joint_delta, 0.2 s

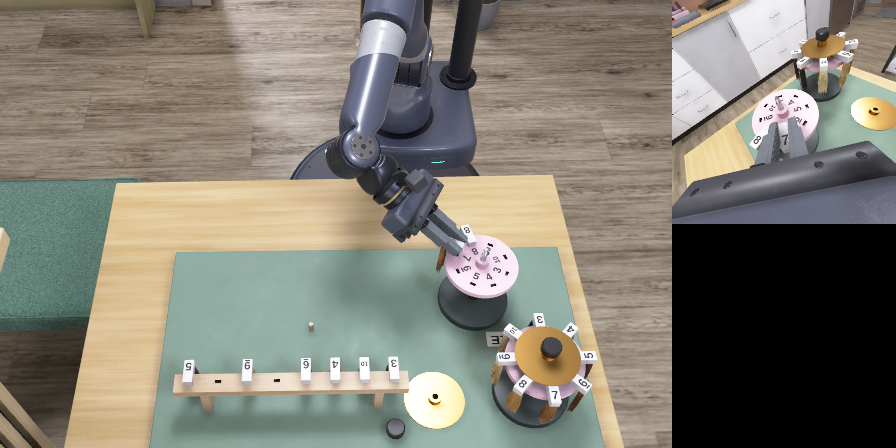R joints 15 31 77 61 70 81, 606 43 159, 40 75 -54, 88 -47 0, 14. Torso joints 268. Base. Camera 1304 -160 1144, -60 1 -80, 1 100 0

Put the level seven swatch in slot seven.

R501502500500499499495 B500500500
